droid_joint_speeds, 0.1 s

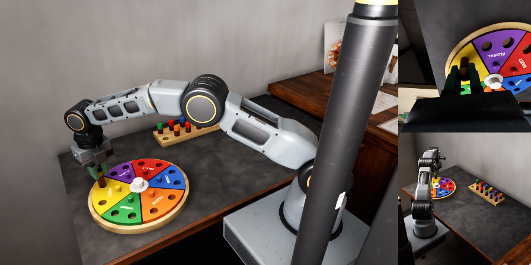R joints -47 55 54 0 71 31, 475 444 86, 0 1 -100, 27 -96 0, 19. Torso joints 480. Base. Camera -251 493 621, 74 -41 -53, -50 -87 -3

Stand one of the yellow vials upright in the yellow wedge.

[0.00, 0.02, 0.05, 0.00, -0.08, 0.00, 1.00, 0.000, 0.000, 0.000, 0.00]
